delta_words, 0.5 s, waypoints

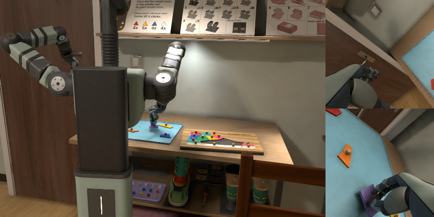R -43 539 1623, 0 100 -1, -48 1 88, 7, tips 12 30 105, 20 50 106, 5 50 105, -9 34 54. L -480 248 1572, 0 100 0, -6 0 -100, 81, tips 13 10 103, 18 -89 104, 3 -89 105, -11 -90 102. Base. Camera 1364, 0 26 96, 100 -2 0

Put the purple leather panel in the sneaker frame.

R right 6 up 18 near 3 cw 1 close 7t500503499i500498499m500499499r500500500 L right 0 B500500500
